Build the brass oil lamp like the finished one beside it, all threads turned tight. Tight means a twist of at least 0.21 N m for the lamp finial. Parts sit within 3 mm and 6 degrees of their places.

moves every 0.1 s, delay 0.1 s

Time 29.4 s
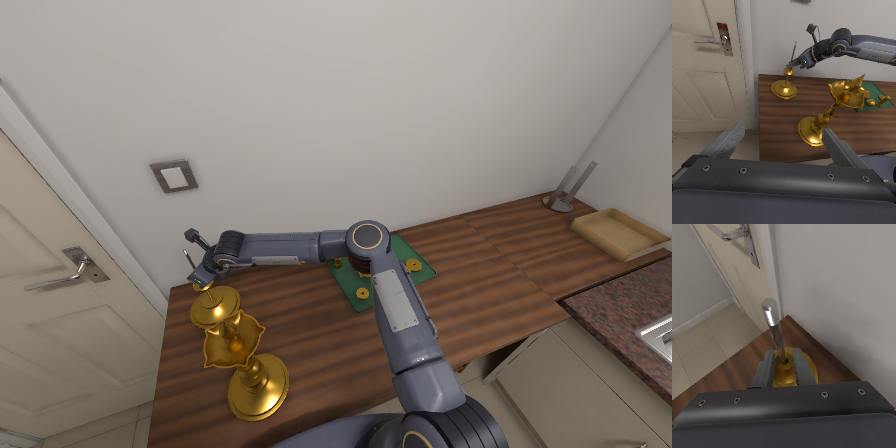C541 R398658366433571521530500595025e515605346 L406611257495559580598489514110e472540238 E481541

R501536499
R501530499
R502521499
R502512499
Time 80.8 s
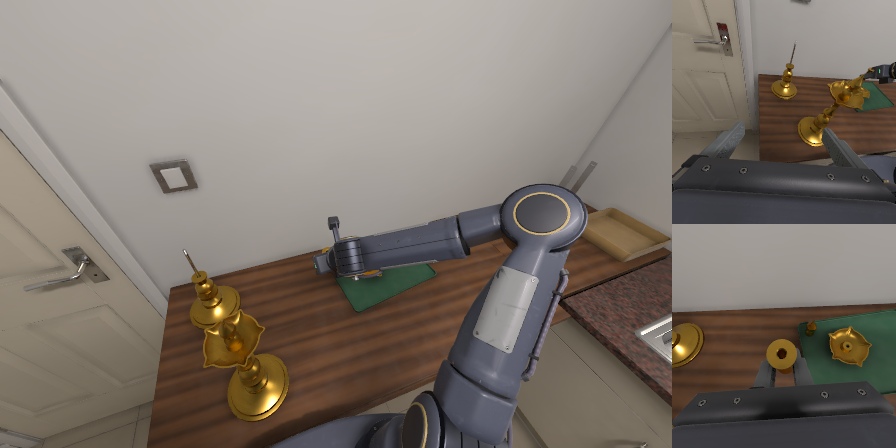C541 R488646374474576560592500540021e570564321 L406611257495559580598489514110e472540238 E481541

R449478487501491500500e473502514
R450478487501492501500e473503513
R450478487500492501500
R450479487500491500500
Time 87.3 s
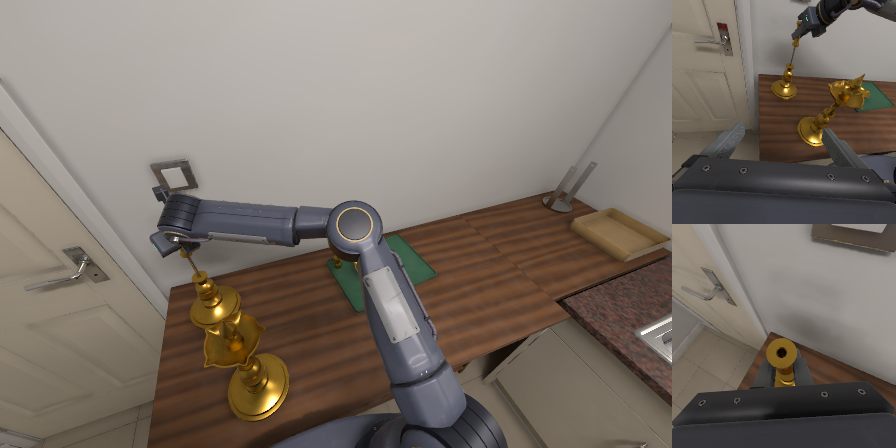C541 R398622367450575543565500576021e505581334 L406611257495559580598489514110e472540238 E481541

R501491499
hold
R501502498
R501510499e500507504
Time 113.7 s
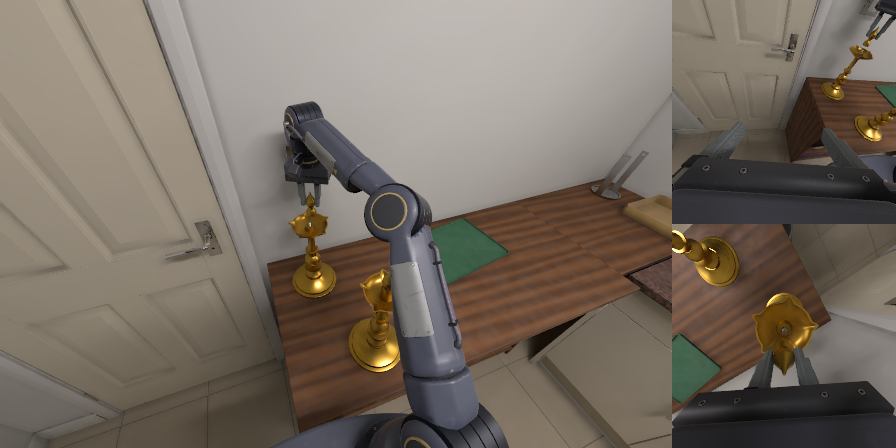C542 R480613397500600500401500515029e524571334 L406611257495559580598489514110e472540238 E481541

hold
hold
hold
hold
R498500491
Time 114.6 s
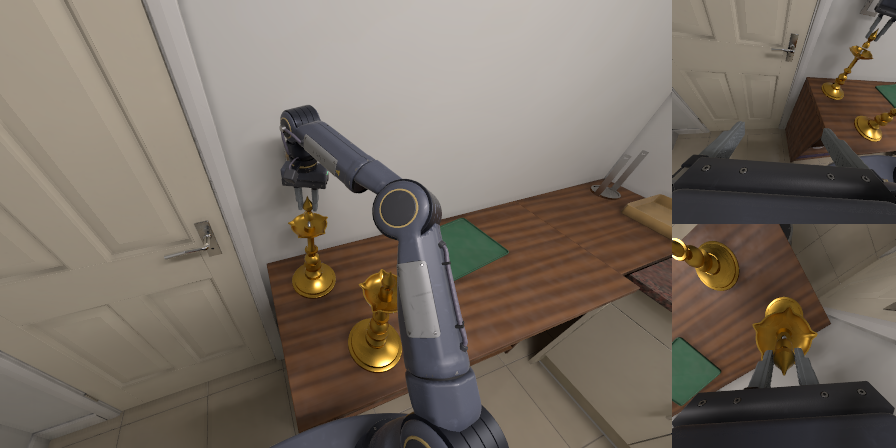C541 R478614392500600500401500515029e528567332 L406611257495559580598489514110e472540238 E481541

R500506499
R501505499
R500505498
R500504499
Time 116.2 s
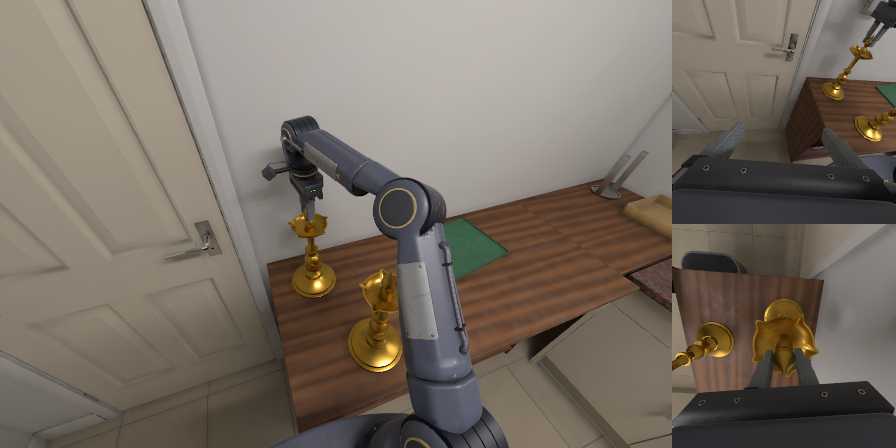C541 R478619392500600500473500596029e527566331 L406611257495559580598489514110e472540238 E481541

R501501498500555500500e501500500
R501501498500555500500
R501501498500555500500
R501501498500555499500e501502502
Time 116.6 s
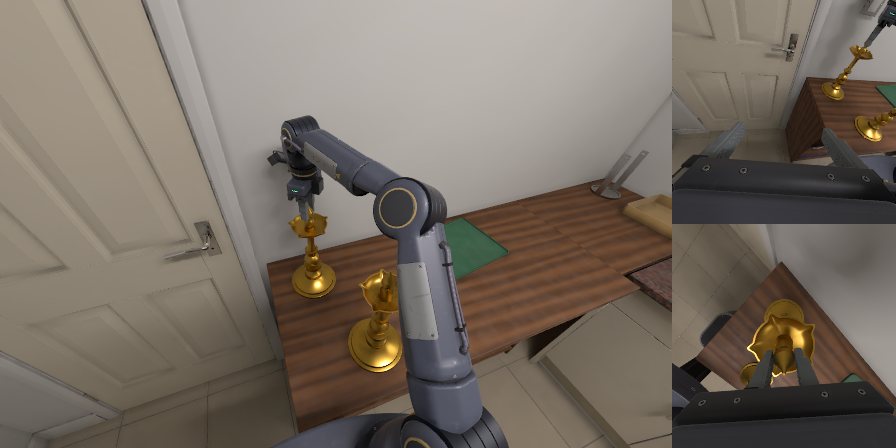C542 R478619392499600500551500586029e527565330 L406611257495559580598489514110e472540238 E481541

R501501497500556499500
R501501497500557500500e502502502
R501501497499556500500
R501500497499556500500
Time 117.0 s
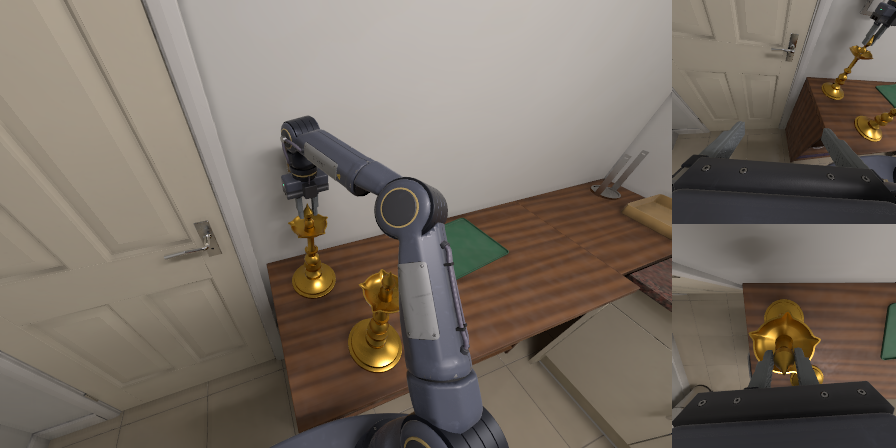C542 R478619392500600501595500531029e528566331 L406611257495559580598489514110e472540238 E481541

R501500497499556500500e500500501
R500500497499556500500
R500500497500555500500e501501501
R500500497500556500500
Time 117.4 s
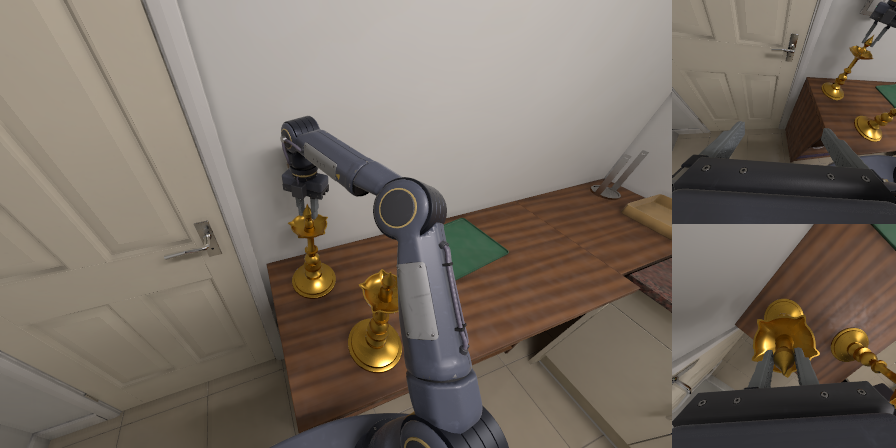C542 R478619392500600501582500443029e527566331 L406611257495559580598489514110e472540238 E481541

R500500497499557501500
R500500497500556501500e501500501
R499500497500555500500
R499500498500555500500
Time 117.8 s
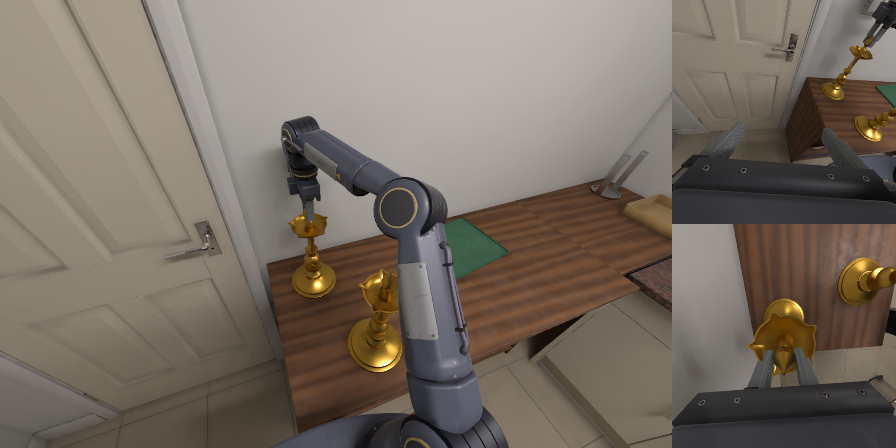C542 R478619392500600500513500401029e527566330 L406611257495559580598489514110e472540238 E481541

R499500498500555500500
R499500498500556500500
R499500498500551500510
R499500498500532500500
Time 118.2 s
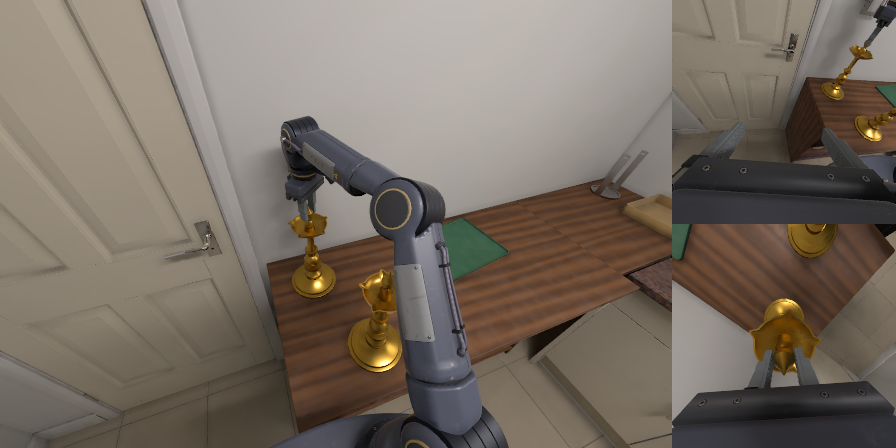C541 R478619392500600500439500421029e525564329 L406611257495559580598489514110e472540238 E481541

hold
hold
hold
R501499499
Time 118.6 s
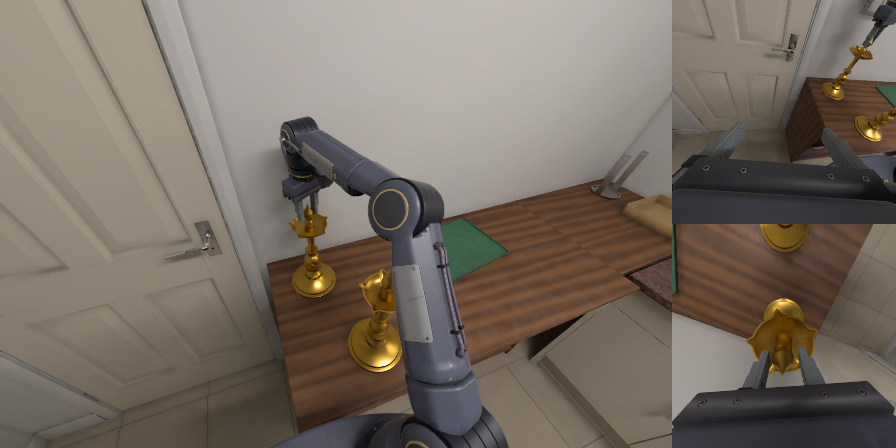C541 R478619391500600500431500428039e525564329 L406611257495559580598489514110e472540238 E481541

hold
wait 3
R501499499500478500500
R501499499500455500500
R501500499500447501500
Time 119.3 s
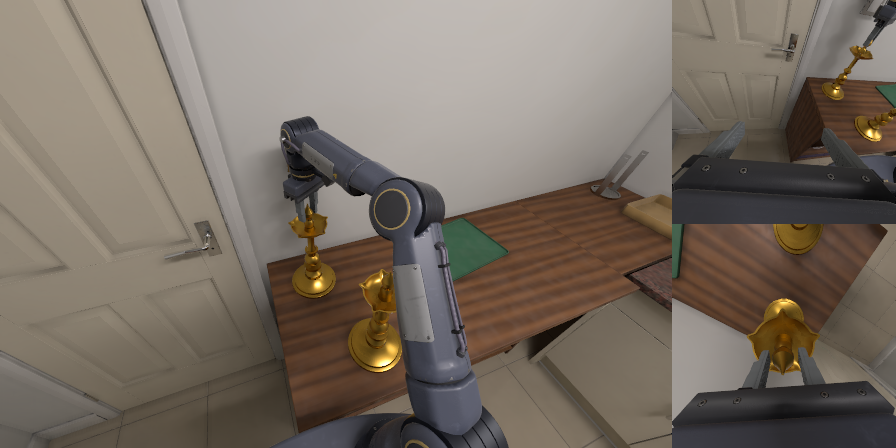C541 R478619392500600500458500409039e526565330 L406611257495559580598489514110e472540238 E481541

R500500499500447500500
R500499499500446500500
R500499499500445500500
R501499499500446500500
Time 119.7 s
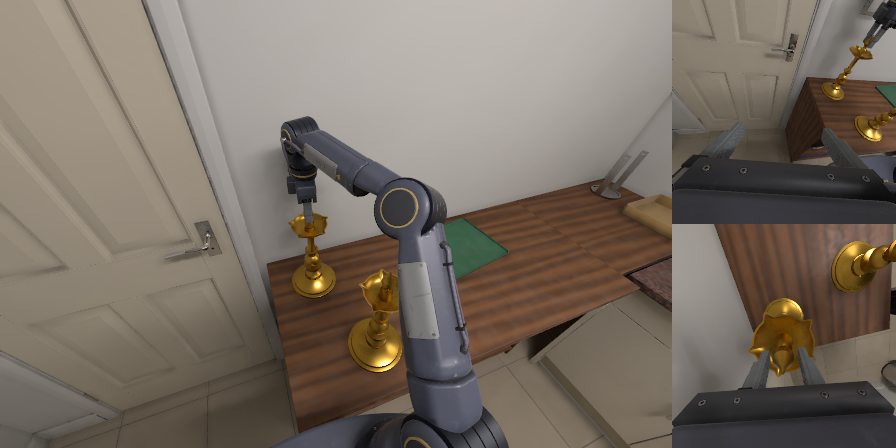C541 R478619392500600500535500406039e528567332 L406611257495559580598489514110e472540238 E481541

R501500499500445500500
R500500499500445500500
R500499499500446500500
R500499499500446501500
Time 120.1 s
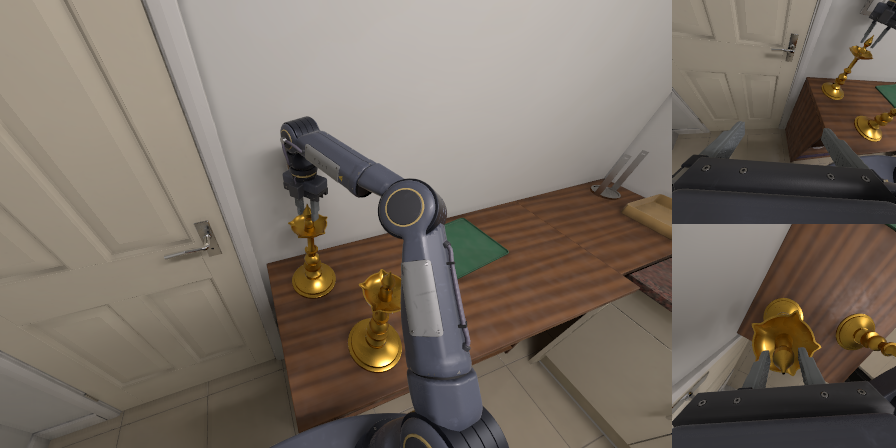C541 R478619392501600500592499461039e529569333 L406611257495559580598489514110e472540238 E481541

R501499499500445501500e503502502
R501499499500446500500
R500499499501446500500
R500500499500445500500
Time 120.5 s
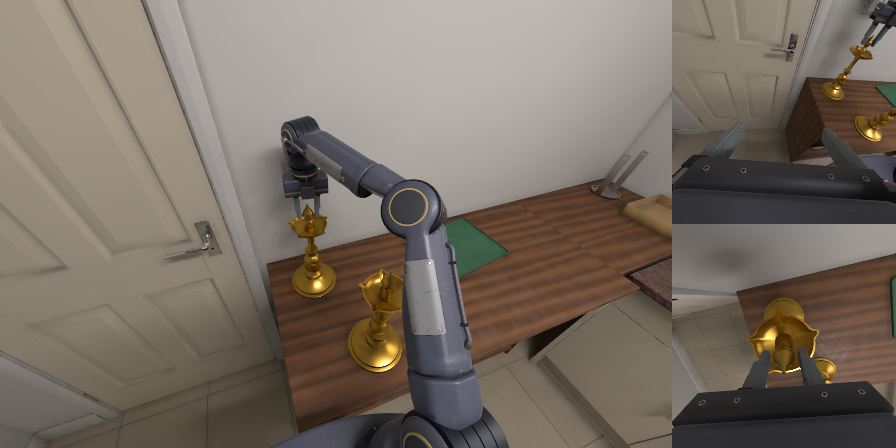C541 R478619392500600500591500540039e531570334 L406611257495559580598489514110e472540238 E481541

R501500499500446500500
R500499499500446500500
R500499498500445500500
R500499499500446500500
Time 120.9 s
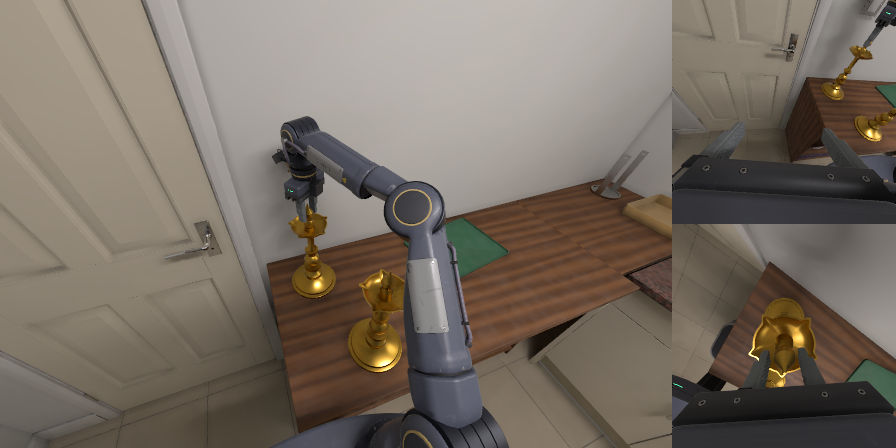C541 R478619391500600500534500594039e532572336 L406611257495559580598489514110e472540238 E481541

R501499499500445500500
R500499499500446500500
R500500499500446500500
R501500499500446500500
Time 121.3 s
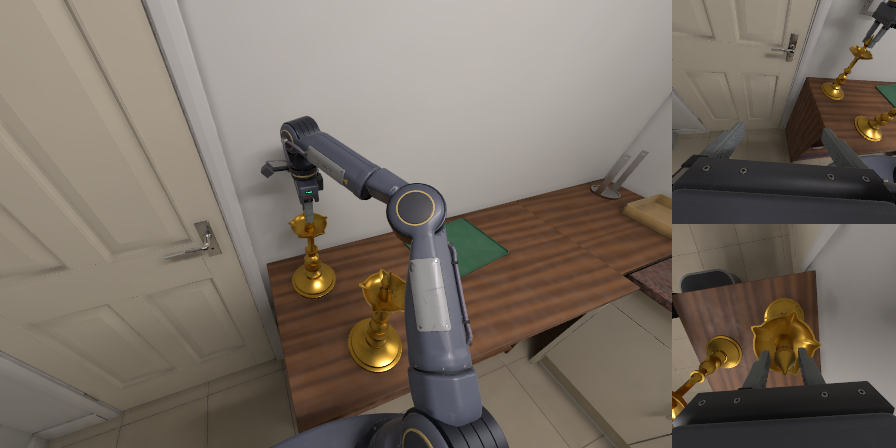C541 R478619392500600500454500589039e533574338 L406611257495559580598489514110e472540238 E481541

R501499499500446500500
R500499499500446500500
R500499499500449500500
R500499499500468500500
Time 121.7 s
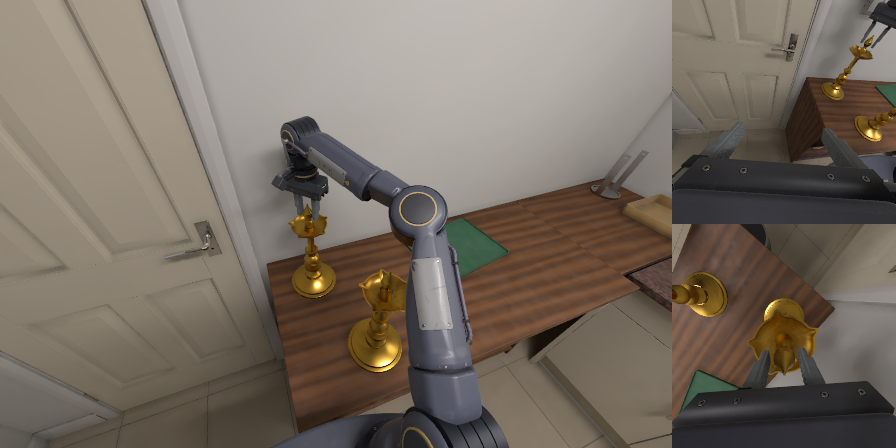C541 R478619392500600500405500530039e534576339 L406611257495559580598489514110e472540238 E481541

hold
R501500498500498500500
R501500498500500500461
R500499499
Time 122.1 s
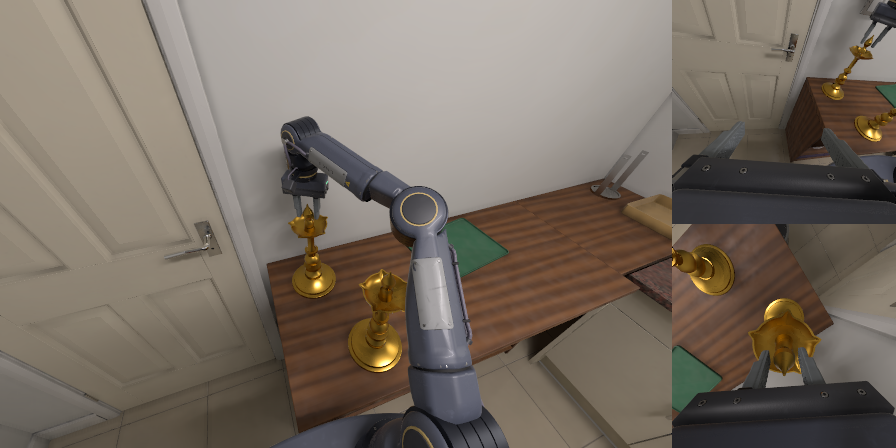C541 R478619391500600500402500520039e534577339 L406611257495559580598489514110e472540238 E481541

hold
hold
hold
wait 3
R501499499500522500500
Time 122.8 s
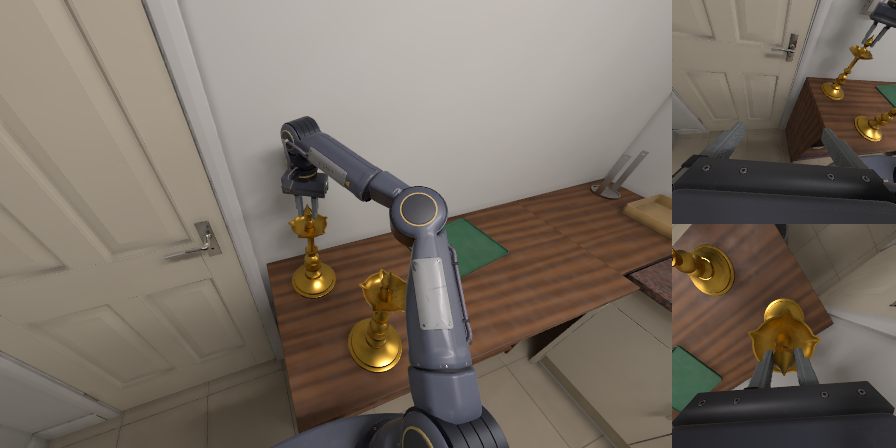C541 R478619392500600500402500521029e534577339 L406611257495559580598489514110e472540238 E481541

R501499499500544500500
R501499499500552500500
R501499499500553500500e497493496
R501499499500553500500
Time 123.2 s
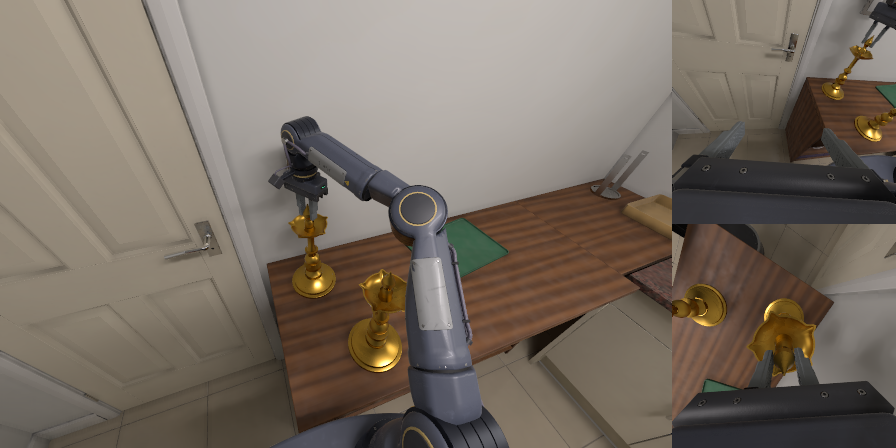C541 R478619392500600500431500573029e533575338 L406611257495559580598489514110e472540238 E481541

R501499498500554500500
R501499498500555500500
R501499498500553500500
R501499498500554500500
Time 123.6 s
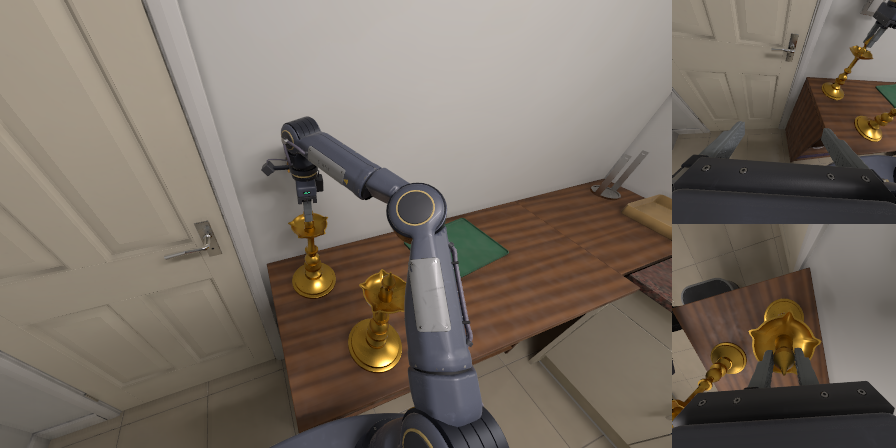C542 R478619392500600500505500600029e533573336 L406611257495559580598489514110e472540238 E481541

R501499498500553500500
R501499498500554500500
R501499498500554500500
R501499497500554500500
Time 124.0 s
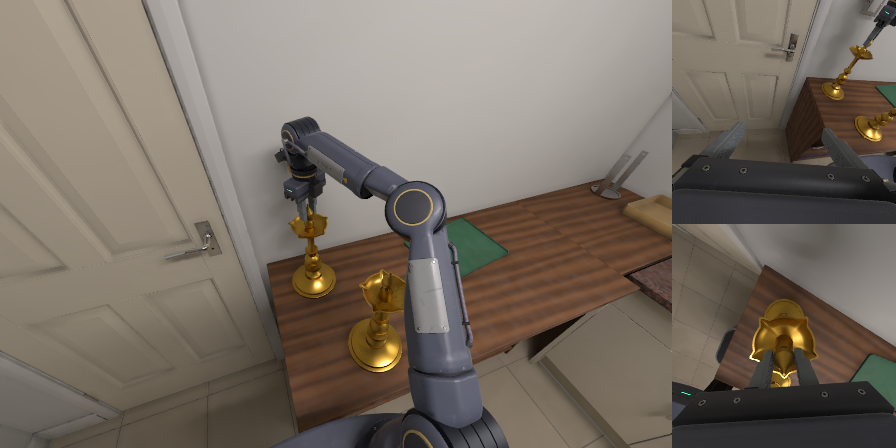C542 R478619392500600500574500568029e532571335 L406611256495559580598489514110e472540238 E481541

R501499497499554500500
R501499497499554500500
R501499497499553500500
R500499497500553500500
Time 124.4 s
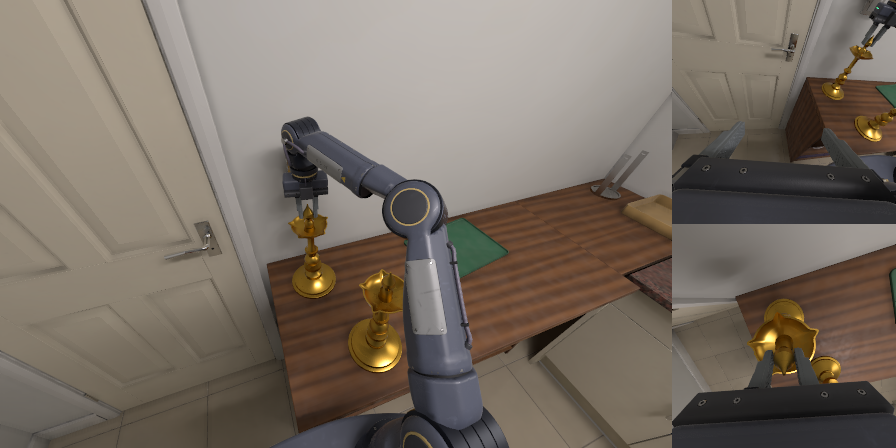C542 R478619392500600500600500494029e531569334 L406611256495559580598489514110e472540238 E481541

R500499497500554500500e493495495
R500499497500554500500
R500499497500554500500
R500500497500553500500
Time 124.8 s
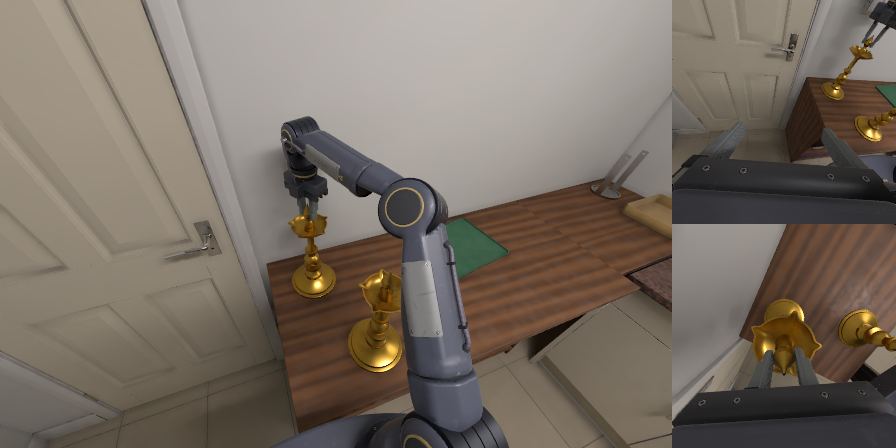C542 R478619392500600500566500425029e529567332 L406611256495559580598489514110e472540238 E481541

R500500498500553500500
R500499498500552501500
R500499498500553501500
R500499498500553500500
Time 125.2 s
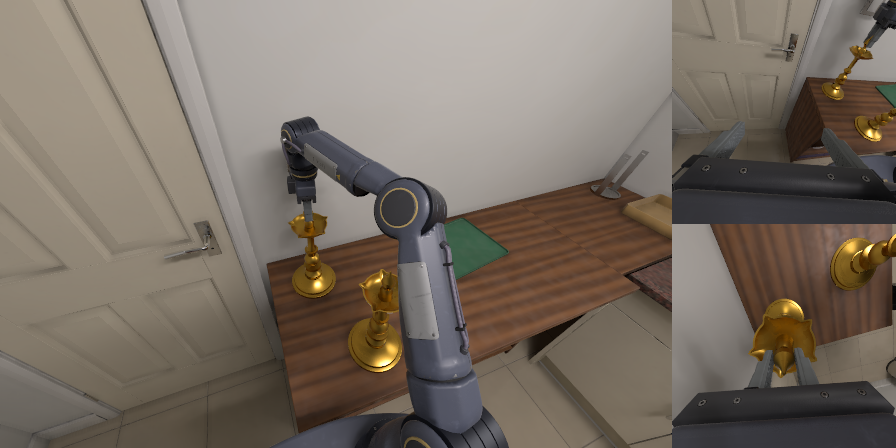C542 R478619392500600500493500400029e527565330 L406611257495559580598489514110e472540238 E481541

R500499498500550500510
R500499498500532500500
R500499498500511500500
hold
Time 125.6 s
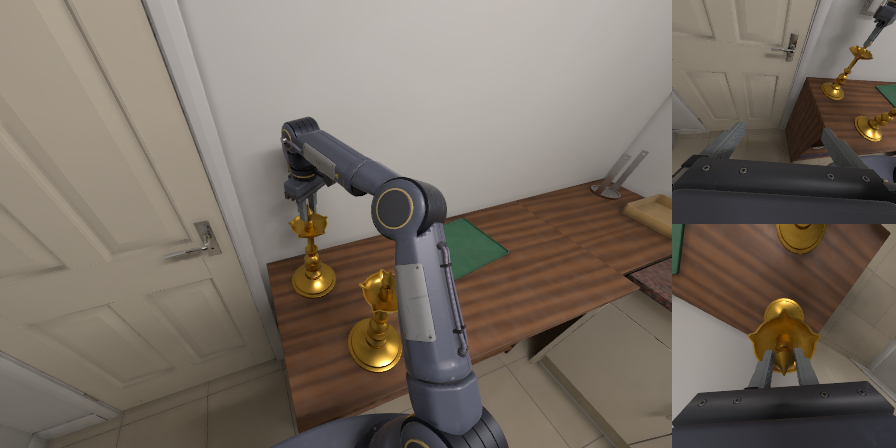C542 R478619392500600500440500420037e526564329 L406611257495559580598489514110e472540238 E481541

hold
hold
hold
R500500499500478500500
R500500499500455500500
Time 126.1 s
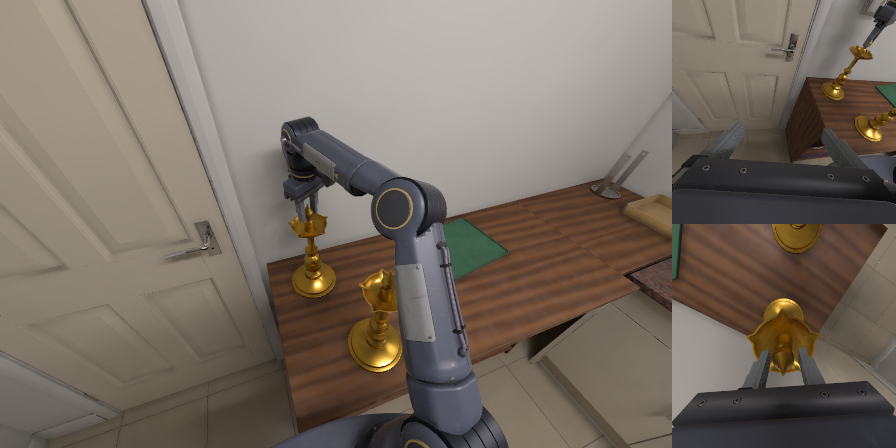C541 R478619392500600500450500413039e526565330 L406611257495559580598489514110e472540238 E481541

R501499499500446500500
R501499499500445500500e502502503
R500499499500444500500
R500499499500445500500
